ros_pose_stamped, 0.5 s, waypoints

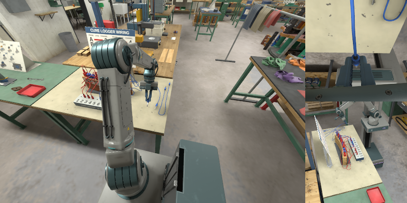R 85 -422 148, -3 44 -90, -99 -12 -2, 12. Base. Head -77 47. Camera -59 72 680, 15 -66 -73, -97 -22 0
pose: {position: {x: 0.0853, y: -0.4223, z: 0.1478}, orientation: {x: -0.731, y: 0.644, z: 0.161, w: 0.157}}
gripper: {position: 0.0119}
base: {forward: 0.0000, left: 0.0000, turn_left: 0.000}
head: {pan: -1.344, tilt: 0.821}

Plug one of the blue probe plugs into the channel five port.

pose: {position: {x: 0.2864, y: -0.3979, z: 0.1683}, orientation: {x: -0.769, y: 0.636, z: -0.059, w: -0.020}}
gripper: {position: 0.0005}
base: {forward: -0.0002, left: -0.0001, turn_left: 0.000}
